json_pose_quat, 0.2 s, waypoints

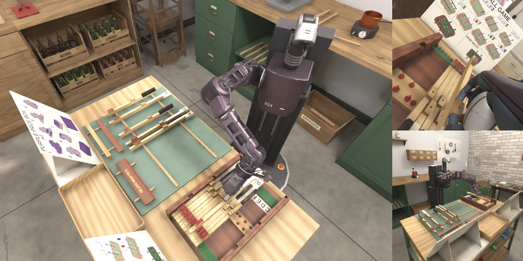R 578 -31 106, 0 -1 -100, 91 -41 1, 11, tips 14 22 91, 15 54 92, 6 37 54, -8 35 49, -18 35 44. Base. Camera 967 8 967, -56 -27 -78, -44 90 0
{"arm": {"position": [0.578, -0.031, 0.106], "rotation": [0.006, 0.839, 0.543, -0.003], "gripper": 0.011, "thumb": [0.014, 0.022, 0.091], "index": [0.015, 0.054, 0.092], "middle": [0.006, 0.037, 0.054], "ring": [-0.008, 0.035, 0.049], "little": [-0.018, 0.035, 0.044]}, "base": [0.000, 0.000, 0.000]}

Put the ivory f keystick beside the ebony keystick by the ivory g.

{"arm": {"position": [0.597, 0.009, 0.096], "rotation": [0.006, 0.839, 0.544, 0.000], "gripper": 0.000, "thumb": [0.014, 0.026, 0.089], "index": [0.016, 0.049, 0.090], "ring": [-0.008, 0.034, 0.049], "little": [-0.018, 0.034, 0.044]}}
